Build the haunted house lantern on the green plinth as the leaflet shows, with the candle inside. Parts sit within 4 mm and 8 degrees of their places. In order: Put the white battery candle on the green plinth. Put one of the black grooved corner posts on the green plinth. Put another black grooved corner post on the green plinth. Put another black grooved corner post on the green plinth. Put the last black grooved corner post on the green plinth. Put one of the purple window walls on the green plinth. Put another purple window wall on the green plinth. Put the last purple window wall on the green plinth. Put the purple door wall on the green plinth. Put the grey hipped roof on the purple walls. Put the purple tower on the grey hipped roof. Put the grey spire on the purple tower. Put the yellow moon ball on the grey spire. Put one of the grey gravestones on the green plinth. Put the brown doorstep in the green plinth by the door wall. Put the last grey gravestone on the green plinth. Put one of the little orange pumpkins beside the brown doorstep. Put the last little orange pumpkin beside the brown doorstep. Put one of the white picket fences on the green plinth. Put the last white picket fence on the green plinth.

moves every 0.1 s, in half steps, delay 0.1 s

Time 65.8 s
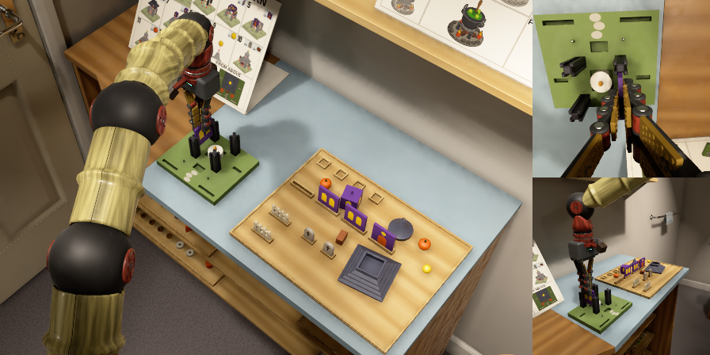C553 R464799518500600499425500566004e448687422

R501506497
R501508497
R502508496
R502508496
R501506497
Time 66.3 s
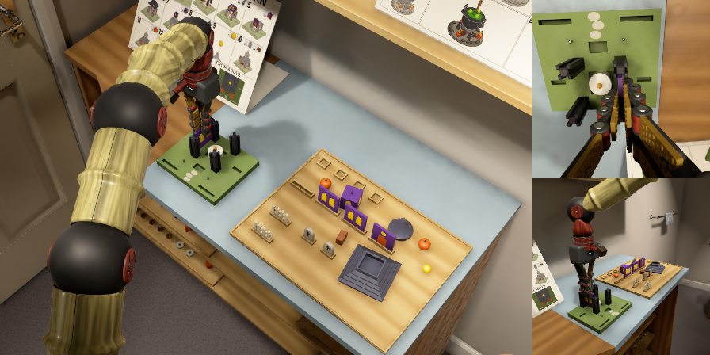C553 R464802518500600499425500566004e448689422

R501506497
R501508497
R502506496
hold
hold
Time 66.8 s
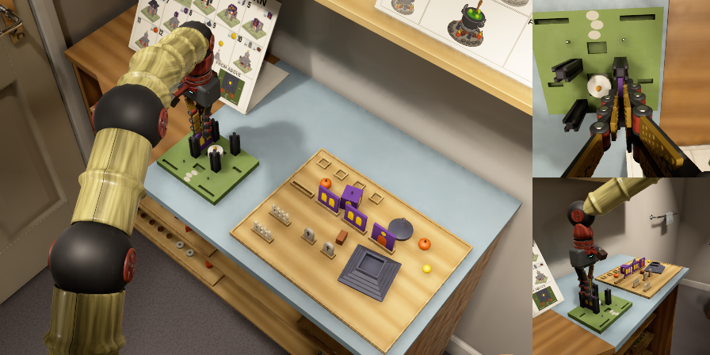C553 R464804518500600499425500566004e448690423

R501496497
hold
R501496497500500500510
R501496497500500500508
hold
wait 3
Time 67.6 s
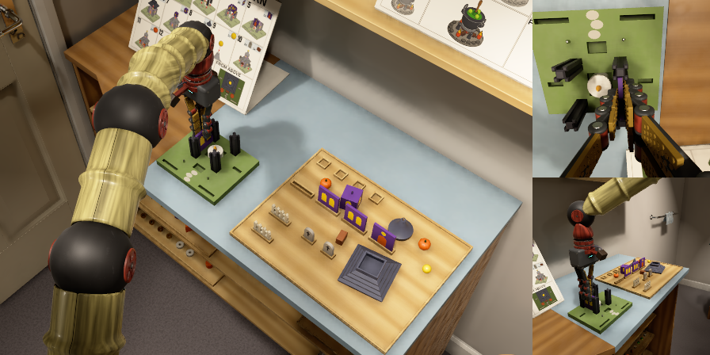C553 R464805518500600499425500566011e448690423

hold
hold
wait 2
R502474496
R504454495
R514446489501492502500
